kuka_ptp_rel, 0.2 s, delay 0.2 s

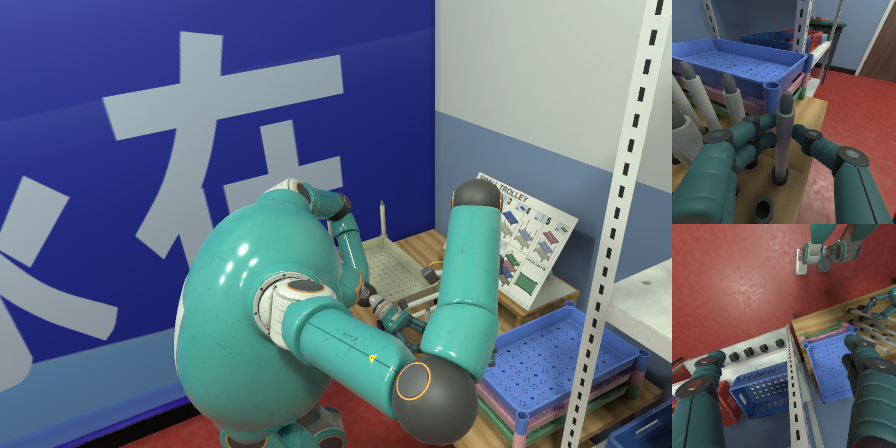R joints 94 91 -39 125 119 -108 -25, 342 -276 1100, 0 0 -100, 0 100 0, 126, tips 0 -75 146, 12 74 147, -12 74 147. L joints 47 61 -91 112 -75 -33 -145, 376 94 705, 60 -72 -35, -76 -65 1, 13, tips 0 16 144, 12 -14 146, -12 -15 146. Torso joints 441. Base. Camera 87 -877 1660, 7 88 -48, 99 -13 -10

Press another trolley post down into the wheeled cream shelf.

R: PTP_REL {A1 0.09, A2 0.02, A3 0.05, A4 -0.01, A5 0.06, A6 -0.05, A7 0.03}
L: PTP_REL {A1 1.56, A2 2.78, A3 -0.10, A4 4.73, A5 4.34, A6 -0.18, A7 -3.61}
L: GRIP(0.0)
